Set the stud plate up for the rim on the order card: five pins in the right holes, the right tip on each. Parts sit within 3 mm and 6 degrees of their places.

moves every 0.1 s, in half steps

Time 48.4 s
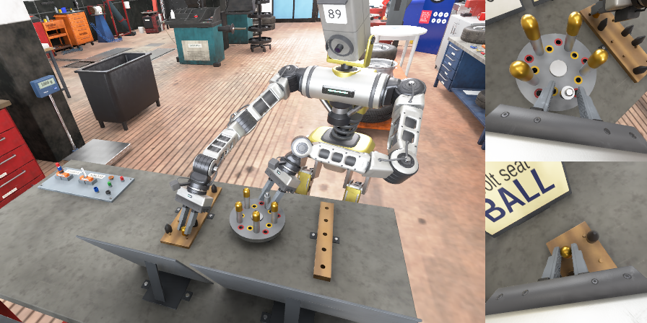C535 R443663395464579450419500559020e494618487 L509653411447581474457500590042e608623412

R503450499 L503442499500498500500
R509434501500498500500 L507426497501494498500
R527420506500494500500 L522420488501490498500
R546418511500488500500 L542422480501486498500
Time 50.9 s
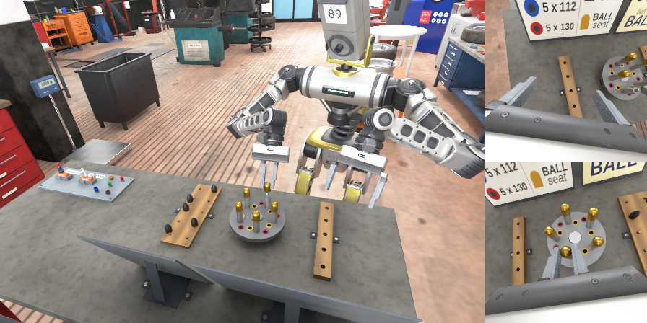C535 R510637411484579441404500527020e490627500 L562627384463582456424500565110e647613402

R500508500
R500514500
R499516502
R500516500
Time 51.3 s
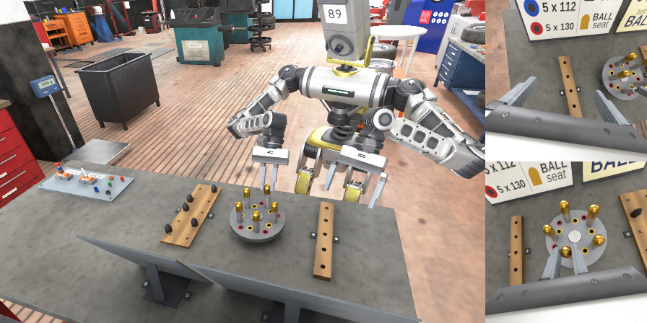C535 R510640411483579441404500527020e490628501 L562627384463582456424500565110e647613402

R500516500
R500516500
R500514500
R500510500500502500517
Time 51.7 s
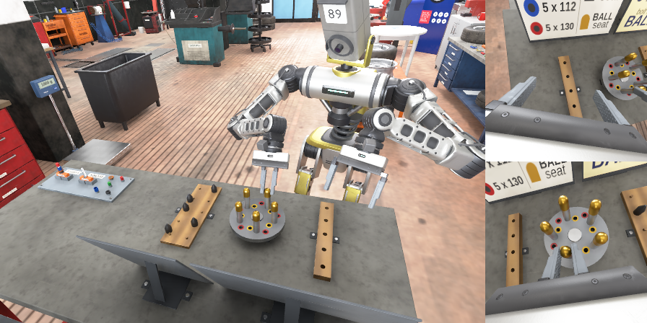C535 R510643411483579441404500527020e490630502 L562627384463582456424500565110e647613402

hold
R500504500500500500500
hold
R500498500
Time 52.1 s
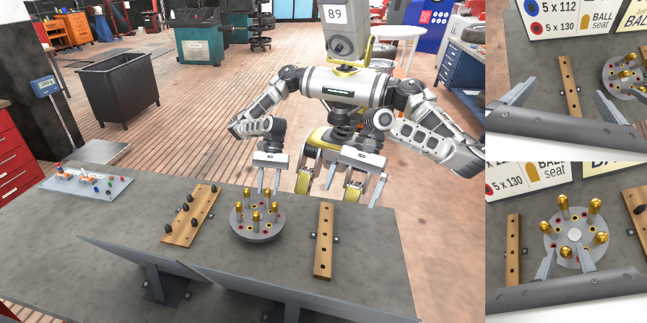C535 R510643411483579441404500527037e490630502 L562627384463582456424500565110e647613402

R500484500
R499464502
R492444512500504500500
R481436526501508498500
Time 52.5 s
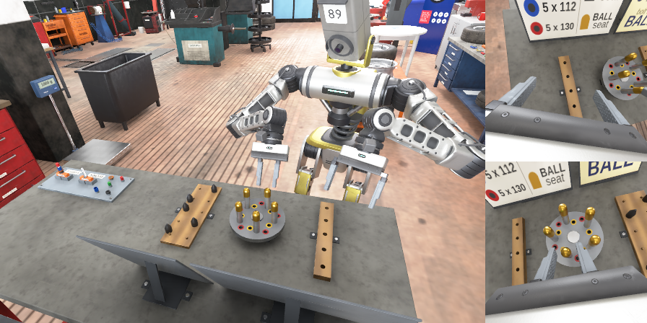C535 R510636412482579441404500528037e489627500 L562627384463582456424500565110e647613402

R461446549504514498500
R446462568504520498500e460468543
R439478579504524498500e453464565
R436490583504526498517e456468574
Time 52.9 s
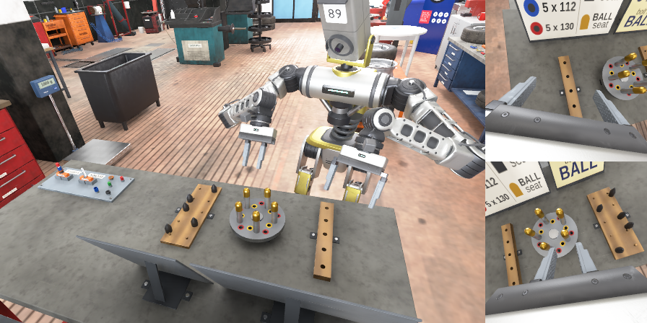C535 R497627428475581447410501544037e482620509 L562627384463582457424500565110e647612402

R436498583503526499500e466480578
R435502584503526499540
R437504585503526499530
R440504580503524499524
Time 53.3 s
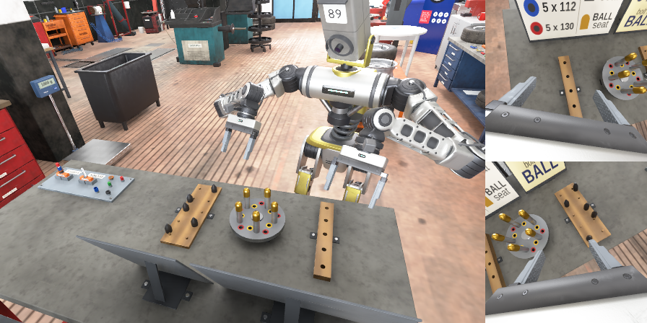C535 R484627447465582454420501561097e476617527 L562627384463582457424500565110e647613402

R448504569503518499500
R457502555502512501507
R469498540502508501500
R482496524500506500500
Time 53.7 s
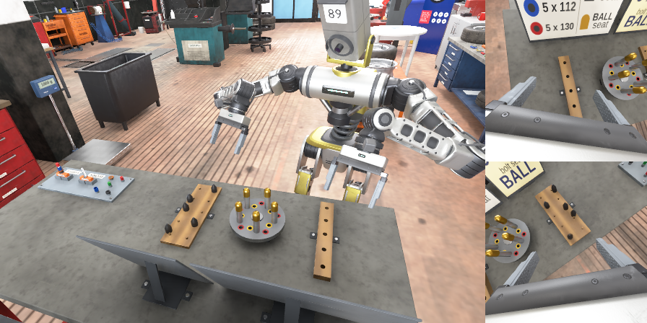C535 R475627458461582458426500567110e474614541 L562627384463582456424500565110e647613402

hold
R499500502
hold
hold
